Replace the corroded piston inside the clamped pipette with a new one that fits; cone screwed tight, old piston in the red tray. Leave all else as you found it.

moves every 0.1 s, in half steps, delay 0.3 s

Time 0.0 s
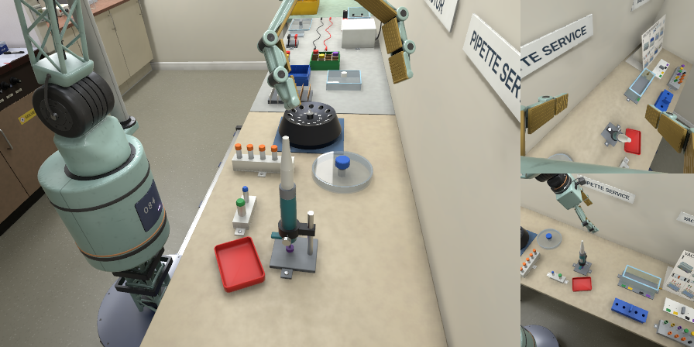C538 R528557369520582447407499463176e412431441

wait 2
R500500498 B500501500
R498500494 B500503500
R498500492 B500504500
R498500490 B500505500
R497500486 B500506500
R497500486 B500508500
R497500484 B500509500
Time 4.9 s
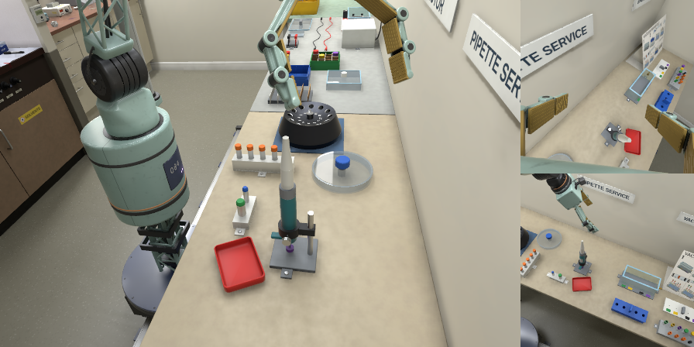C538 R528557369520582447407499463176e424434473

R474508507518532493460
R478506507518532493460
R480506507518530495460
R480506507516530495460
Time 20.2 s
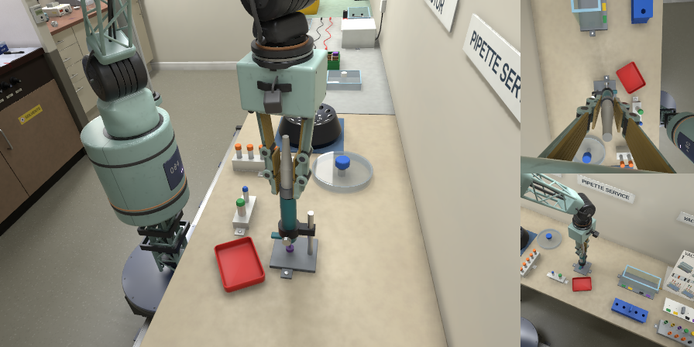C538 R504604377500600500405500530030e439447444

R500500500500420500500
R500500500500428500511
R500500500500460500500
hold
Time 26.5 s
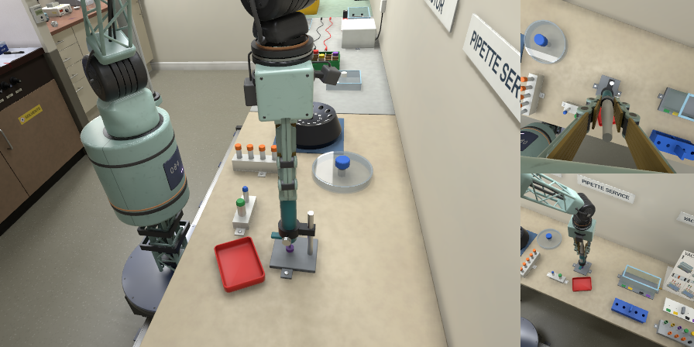C538 R504604377500600500506500400030e439447444

R500500500500418500500
R500500502500420500500
R500500502500420500500
R500500502500420500500
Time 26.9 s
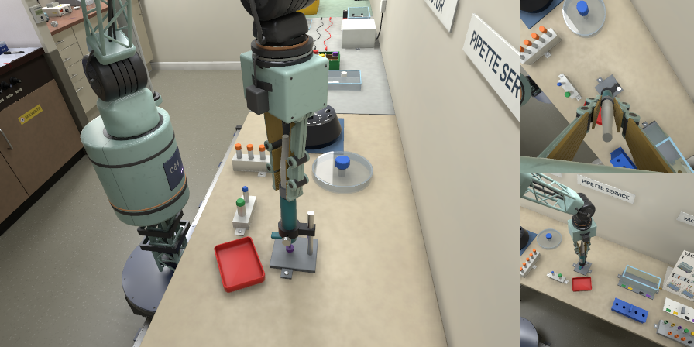C538 R504604377500600500563500423030e438447444

R500500500500418500500
R500500502500418500500
R500500502500420500500
R500500502500420500500
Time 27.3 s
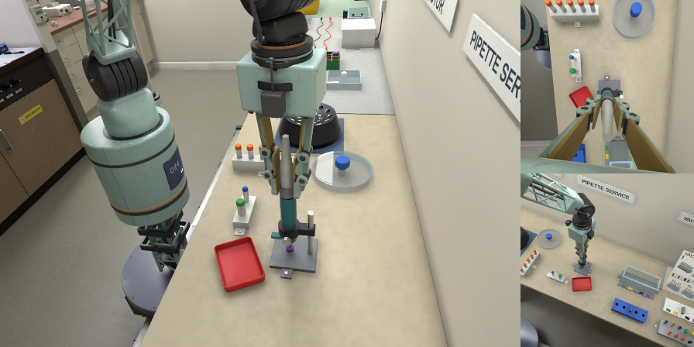C538 R504604377500600500596500473030e438446444

R500500502500418500500
R500500502500418500500
R500500502500420500500
R500500502500420500500
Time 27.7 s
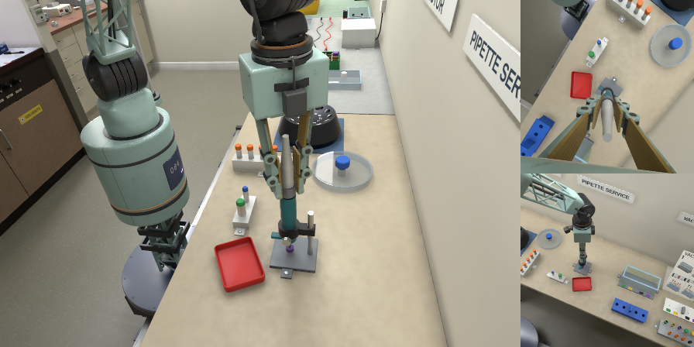C538 R504603377500600500594500535030e438446444

R500500502500420500500
R500500502500418500500
R500500502500418500500
R500500500500420500500
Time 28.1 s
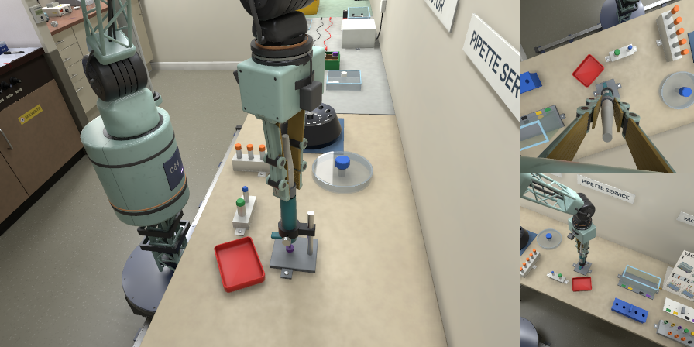C538 R504603377500600500563500578030e438446444

R500500500500420500500
R500500500500418500500
R500500500500418500500
R500500500500420500500
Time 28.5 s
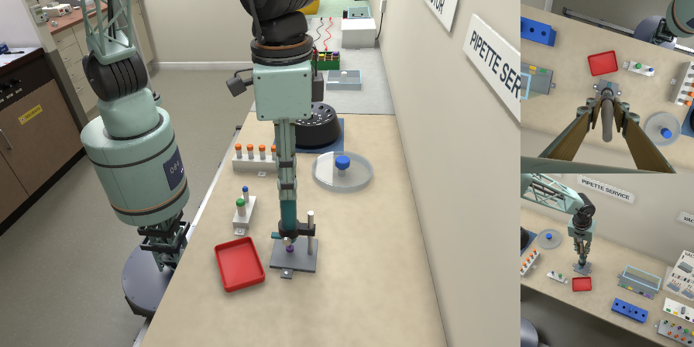C538 R504603377500600500498500600030e438447444

R500500500500420500500
R500500500500418500500
R500500500500418500500
R500500500500420500500
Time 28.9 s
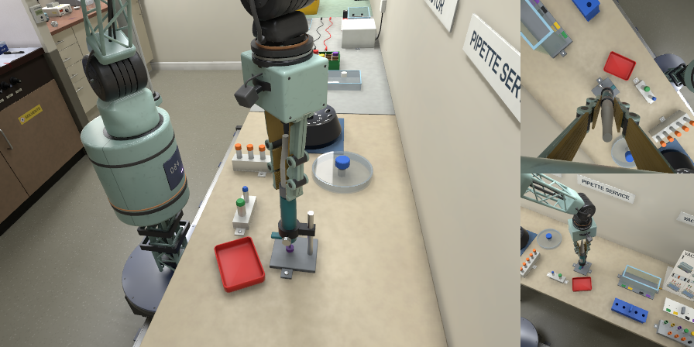C538 R504603377500600500440500580030e438447444

R500500500500420500500
R500500500500420500500
R500500500500418500500
R500500500500418500500
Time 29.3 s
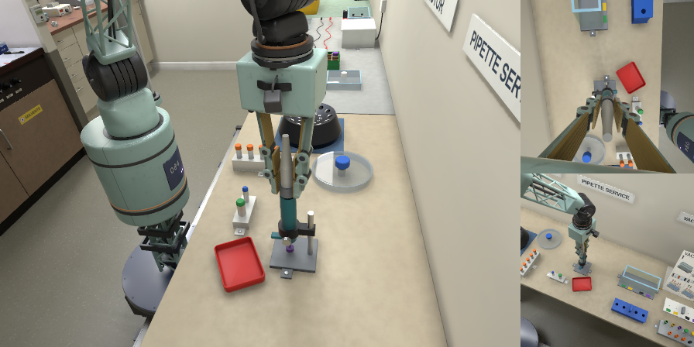C538 R504603377500600500407500537030e438447444

R500500500500420500500
R500500500500430500511
R500500500500460500500
hold
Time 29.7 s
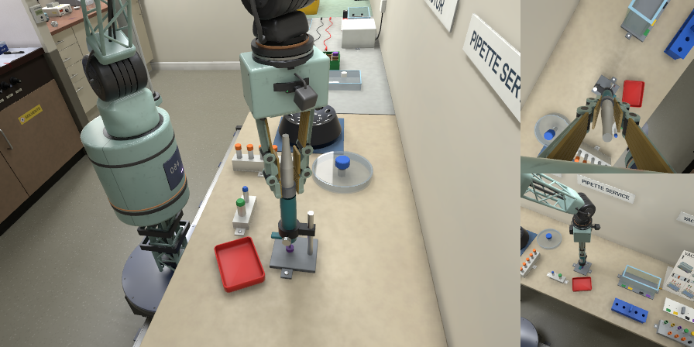C538 R504603377500600500405500469030e438447444

hold
R500500500500510500500
R500500500500542500500
R500500500500570500500
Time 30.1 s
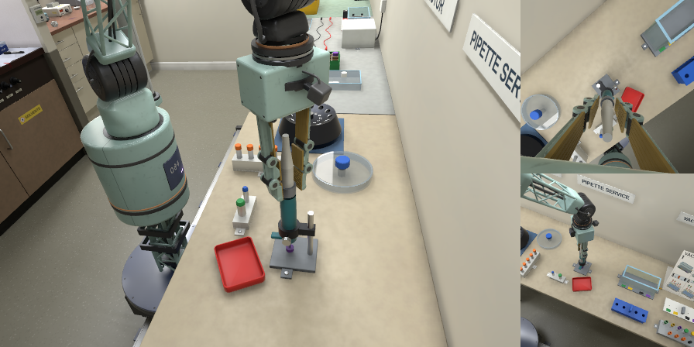C538 R504603377500600500416500446041e438447444

R500500500500580500500
R500500500500582500500
R500500500500582500500
R500500500500580500500
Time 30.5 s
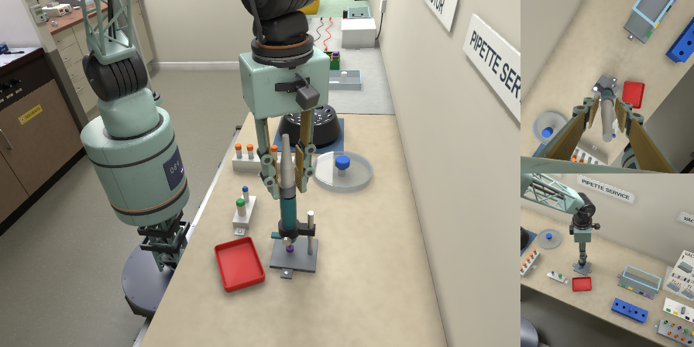C538 R504603377500600500404500472041e438447444

R500500500500580500500
R500500500500582500500
R500500500500582500500
R500500500500580500500
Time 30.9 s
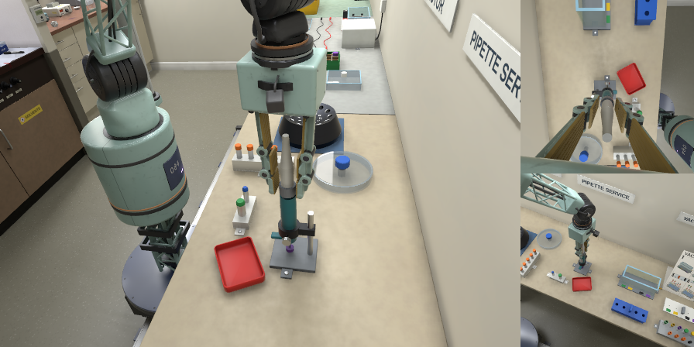C538 R504603377500600500406500533041e438447444

R500500500500580500500
R500500500500580500500
R500500500500582500500
R500500500500582500500
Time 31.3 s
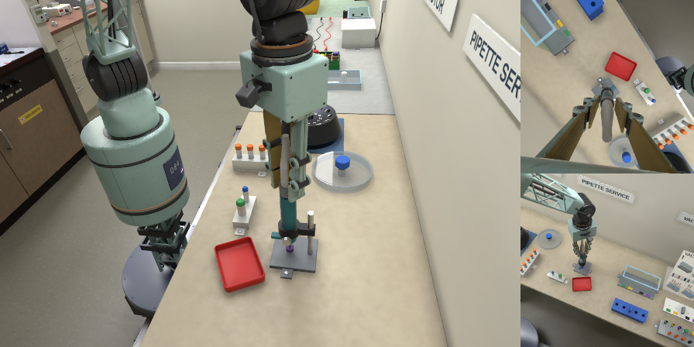C538 R504603377500600500449500586041e438446444

R500500500500580500500
R500500502500580500500
R500500502500580500500
R500500500500580500500
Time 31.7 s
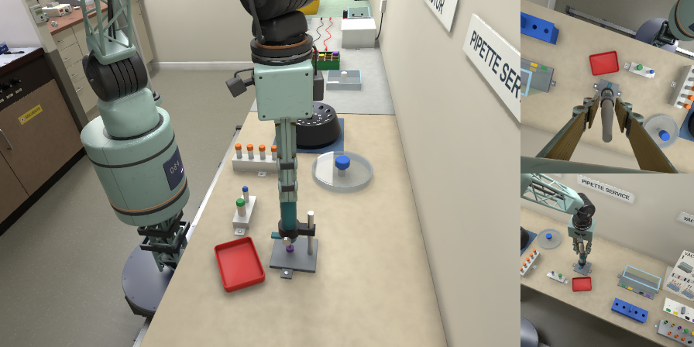C538 R504603377500600500509500600041e438446444

R500500500502582500500
R500500500502582500500
R500500500500580500500
R500500500500580500500
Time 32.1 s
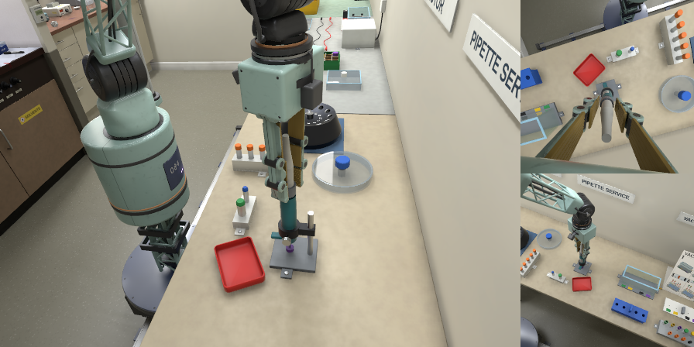C538 R504603377500600500565500576041e438446444

R500500500500580500500
R500500498500582500500
R500500500500582500500
R500500500500580500500
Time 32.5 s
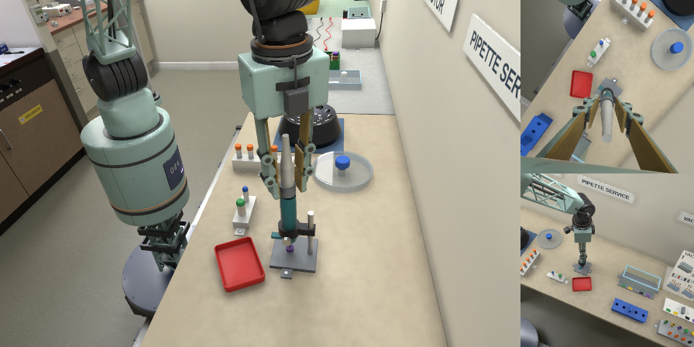C538 R504603377500600500597500524041e438446444

R500500500500580500500
R500500500500580500500
R500500500500580500500
R500500500500582500500
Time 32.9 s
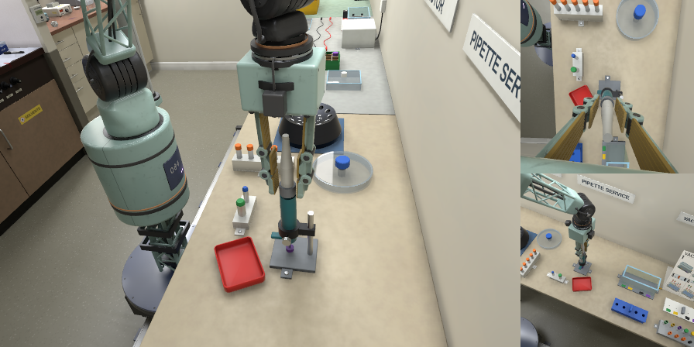C538 R504603377500600500593500463041e438446444

R500500500500582500500
R500500500500580500500
R500500500500580500500
R500500500500582500500
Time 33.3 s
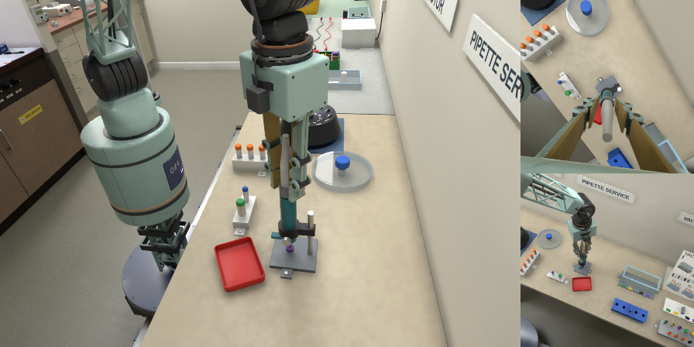C538 R504603377500600500561500420041e438446444

R500500500500580500500
R500500500500580500500
R500500500500580500500
R500500500500566500500
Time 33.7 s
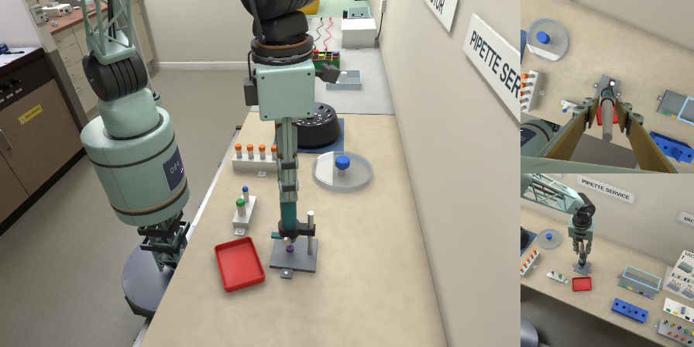C538 R504603377500600500495500400041e438447444

R500500500500534500500
hold
hold
R500500500500498500460
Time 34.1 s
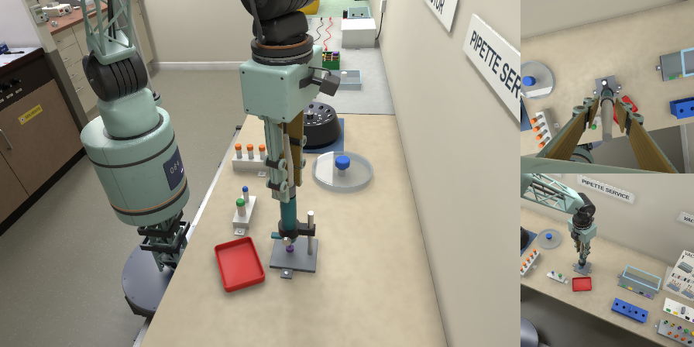C538 R504603377500600500446500416041e438447444

hold
hold
hold
hold
hold
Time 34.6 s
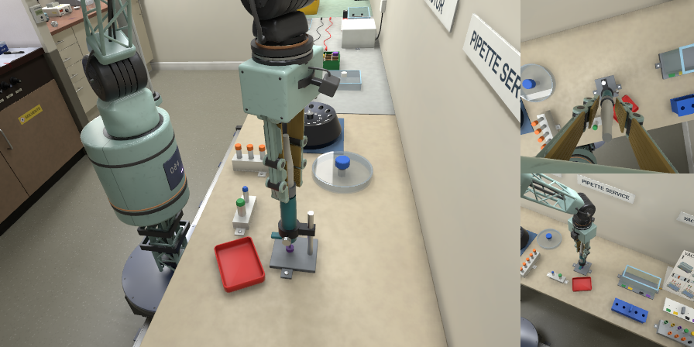C538 R504603377500600500445500416040e438447444

hold
hold
R500500500500466500500
R500500500500432500500
R500500500500422500500
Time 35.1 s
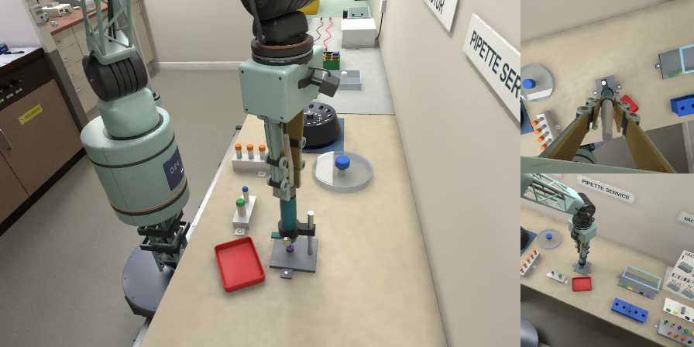C538 R504603377500600500445500416030e438447444

R500500500500422500500
R500500500500420500500
R500500500500420500500
R500500500500422500500
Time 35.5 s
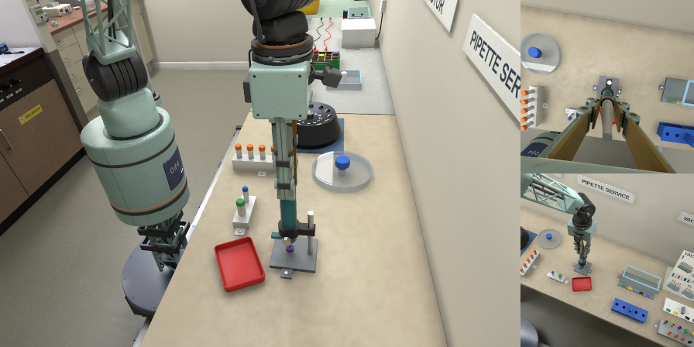C538 R504603377500600500490500401030e438447444

R500500500500422500500
R500500500500422500500
R500500502500420500500
R500500502500420500500
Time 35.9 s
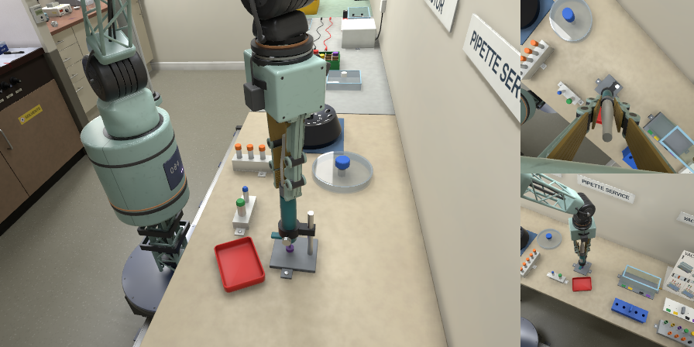C538 R504603377500600500542500409030e438446444

R500500502500422500500
R500500502500422500500
R500500502500422500500
R500500502500420500500
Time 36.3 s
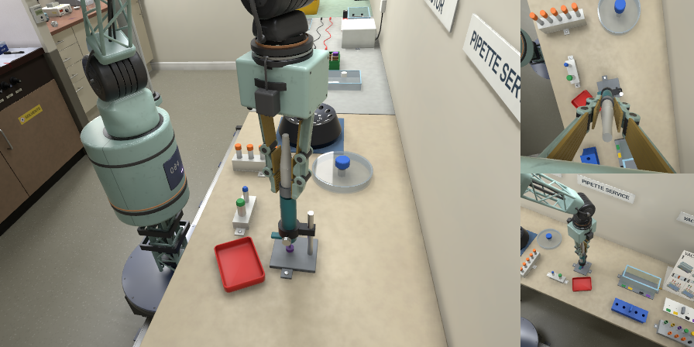C538 R504603377500600500590500456030e438446444

R500500502500420500500
R500500502500422500500
R500500502500422500500
R500500502500420500500
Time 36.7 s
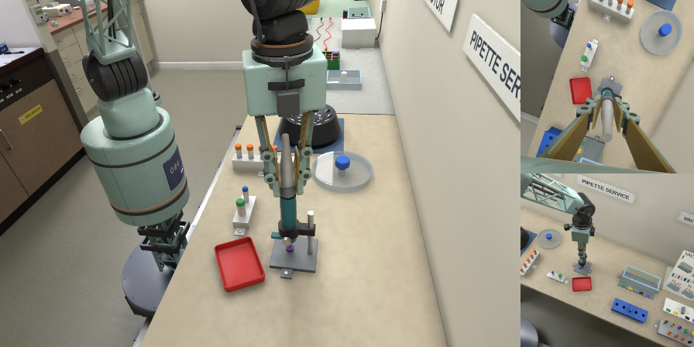C538 R504603377500600500599500515030e438446444

R500500502500420500500
R500500502500420500500
R500500502500422500500
R500500502500422500500
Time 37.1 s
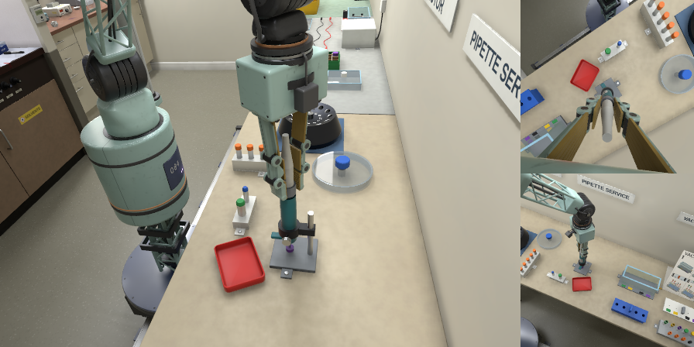C538 R504603377500600500573500568030e438446444

R500500500500420500500
R500500500500420500500
R500500500500422500500
R500500500500422500500
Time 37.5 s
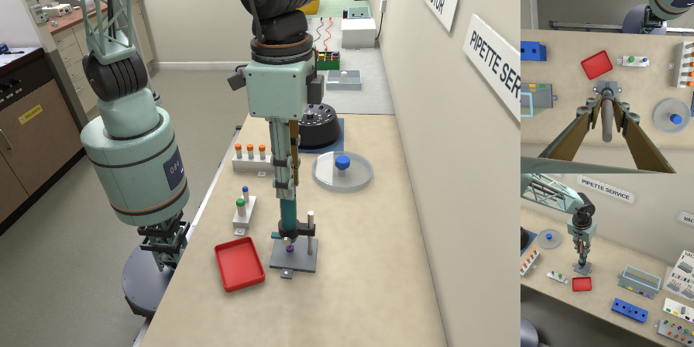C538 R504603377500600500521500598030e438446444

R500500500500420500500
R500500500500420500500
R500500500500422500500
R500500500500422500500
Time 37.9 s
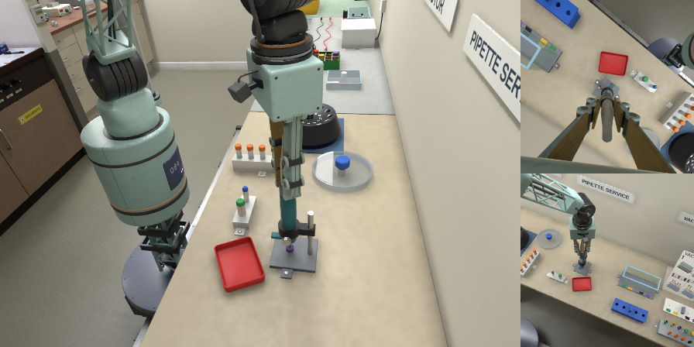C538 R504603377500600500462500592030e438446444

R500500500500422500500
R500500500500420500500
R500500500500420500500
R500500500500422500500
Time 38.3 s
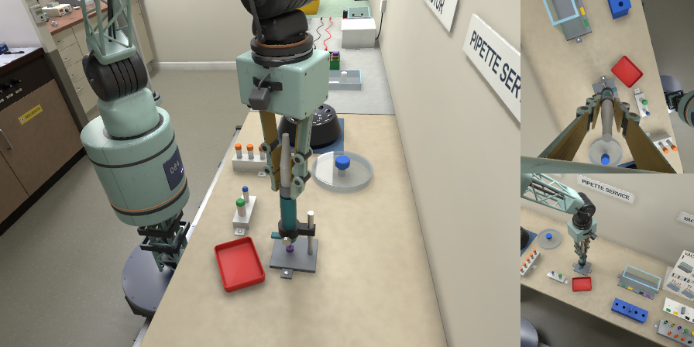C538 R504603377500600500416500554030e438446444

R500502500500422500500
R500502500500420500500
R500500500500426500500
R500496500500442500500
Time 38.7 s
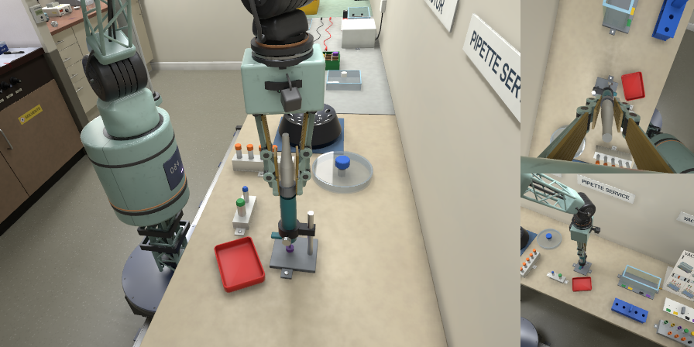C538 R504603377500600500400500504030e438446444

R500492500500462500500
R500492500500482500500
hold
hold
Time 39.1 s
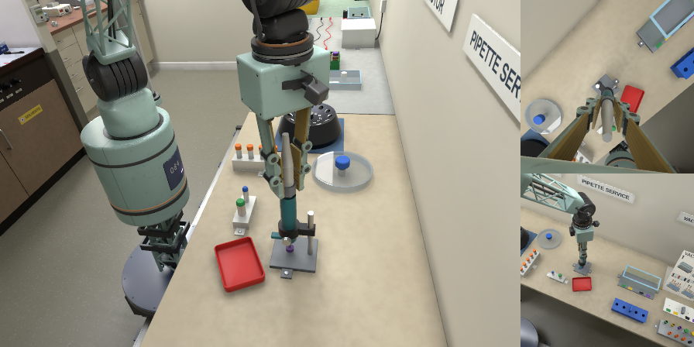C538 R504602377500600500414500450030e438446444

R500480500
R500454500
R500424500
R502412498
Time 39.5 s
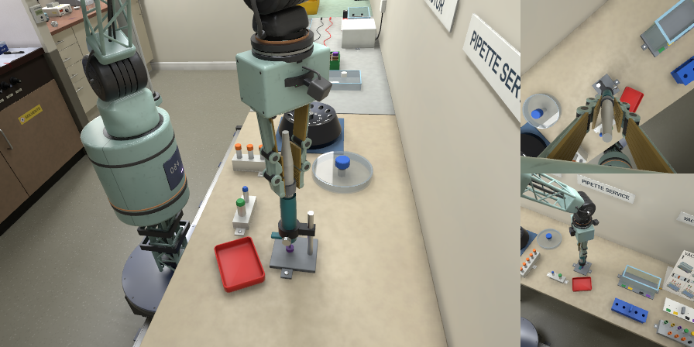C538 R504602377500600500416500446030e438446444

R510414492
R525432483
R547466468
R562500455
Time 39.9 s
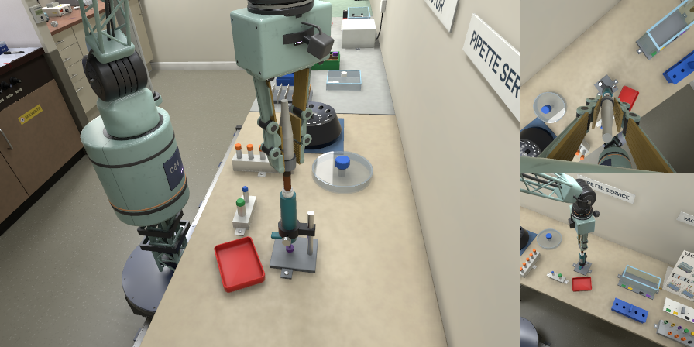C538 R504585377500600500416500446030e433442450

R570536449
R568562451
R556586460496498496500
R541600470496498496500
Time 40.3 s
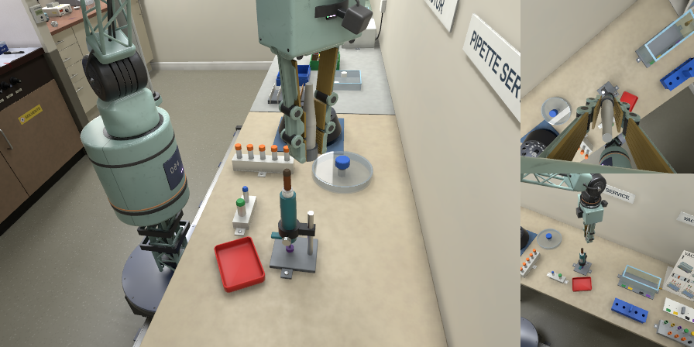C538 R513578371499600501416500446030e437445446

R527606481
R521610485
R515612489
R510614492498498498500
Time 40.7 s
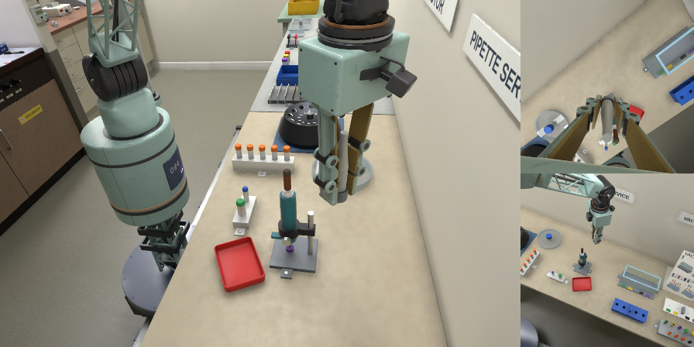C538 R526597362498600501417499445030e451456434

R506614496
R504612498
R502604498
R502594500
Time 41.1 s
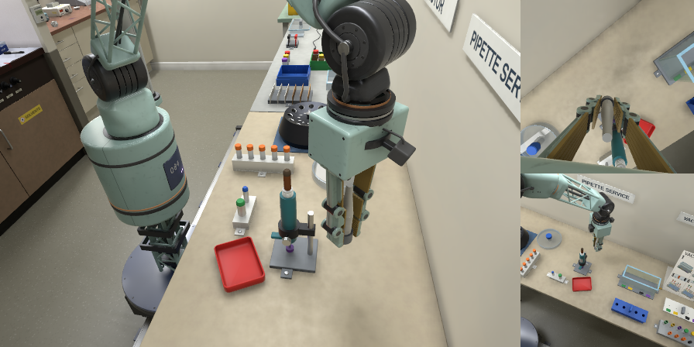C538 R528618360499600501417500444030e460466426

R498574502498500498500
R498556502
R498536500
R500520500
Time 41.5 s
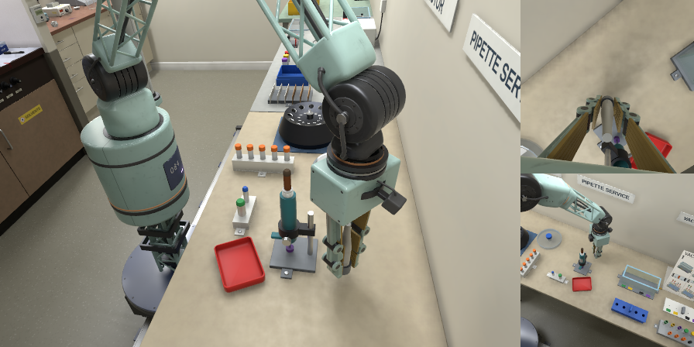C538 R529642359499600501417500444030e467476419

R500508500
R500504500
hold
hold
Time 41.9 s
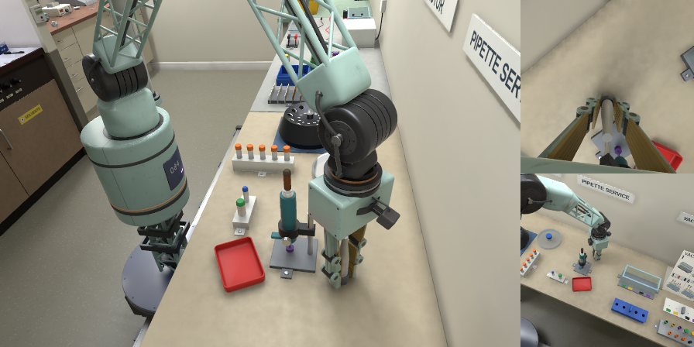C538 R529649359500600500417500444030e470480416

R500502500500500500518
hold
hold
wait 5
R500480500
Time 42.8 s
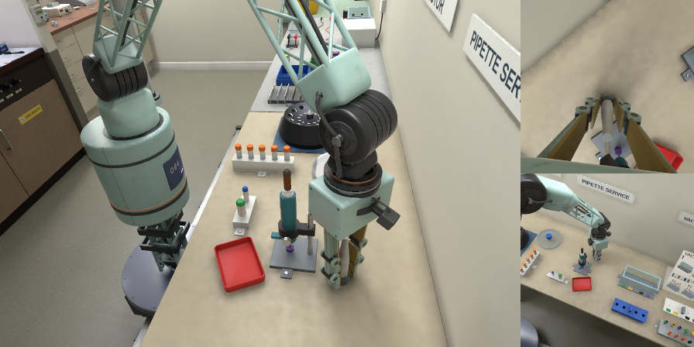C538 R529650359500600500417500444041e470480416

R500442500
R498410502
R500396500
R500396500
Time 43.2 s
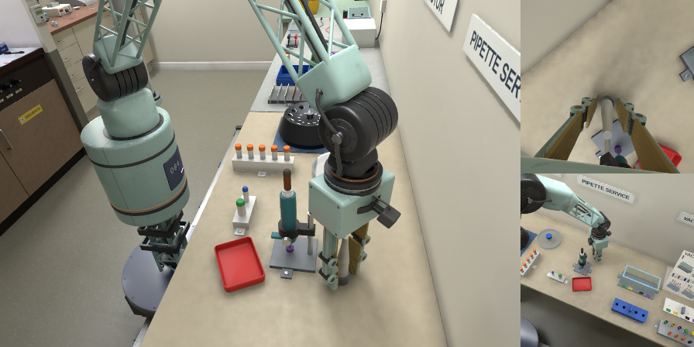C538 R529647359500600500417500444049e470479417

R500394500
R500400500502506498500
R500412500502518492500
R498428500503526488500
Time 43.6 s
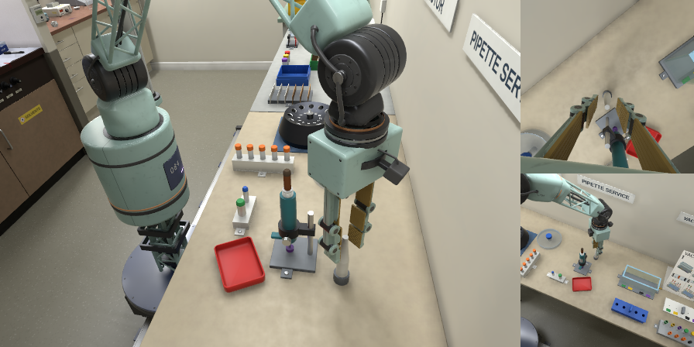C538 R529624359501600499417500444049e462469424

R496438502503532486500
R496446502505534486500
R496450504505534486500
R494456504507532486500
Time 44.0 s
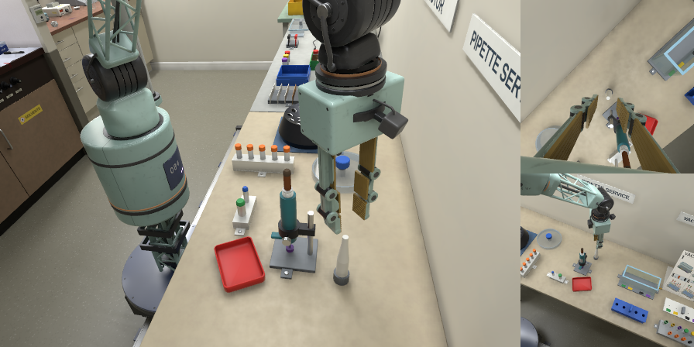C538 R529606360507600499410506457049e453460430

R492458504507532486500
R490460504509534486500
R490462508511534486500
R488464507511532488500
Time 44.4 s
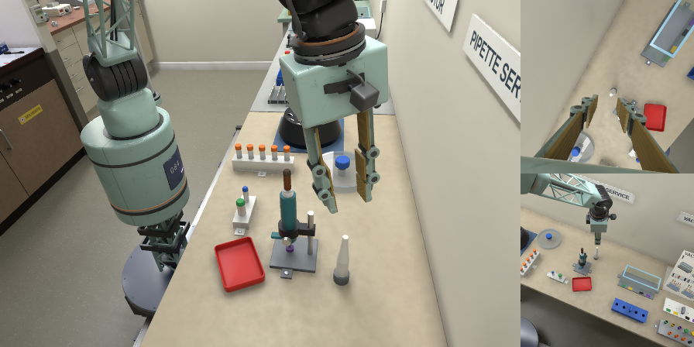C538 R528597360516599499404516478049e444453435

R486464507511532488500
R483468511510532490500
R481472511512532491500
R477474513514532491500
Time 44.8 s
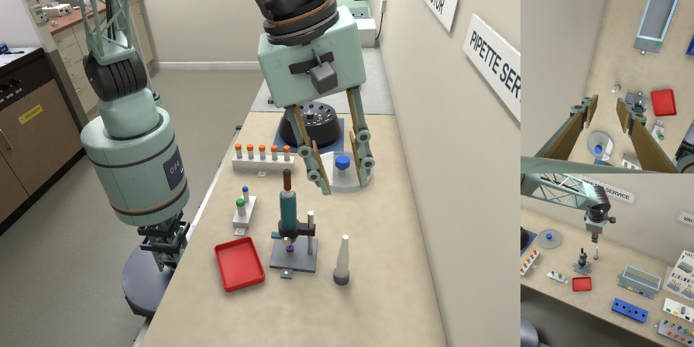C538 R525587362527596500404527508049e436448439

R475478513514532491500
R473480517514532493500
R471488517516532493500
R471490517516532493500
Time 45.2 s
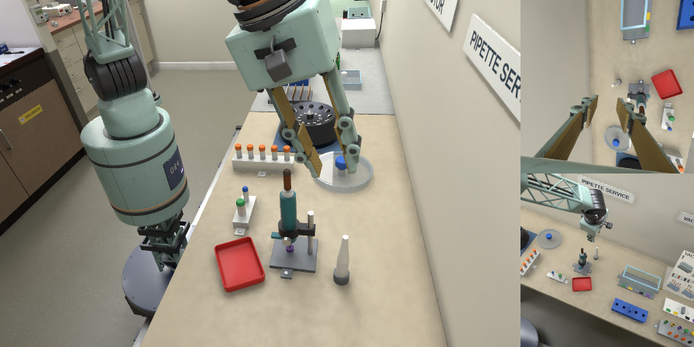C538 R521581364535594501412532534049e429443443

R469494517518530495500
R469498519518530495500
R467500519518530495500
R467500521520530497500
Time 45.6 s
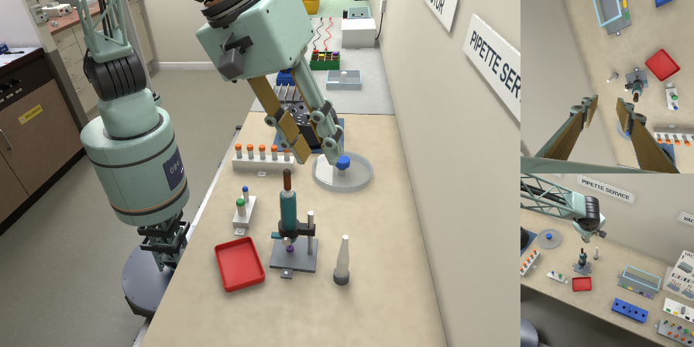C538 R514578368541591502425532559049e422440447

R467504521520530497500
R467510521520530497500
R469518521522530499500
R477530515524528501500
